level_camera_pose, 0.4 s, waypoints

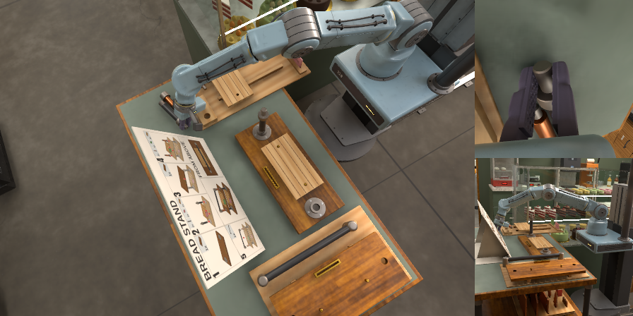R -230 827 398, -26 91 -32, -67 -41 -62, 15. Base. Camera 853, -5 95 32, 100 5 0
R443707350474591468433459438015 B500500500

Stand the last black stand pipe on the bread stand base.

R444698349475591466433459438000
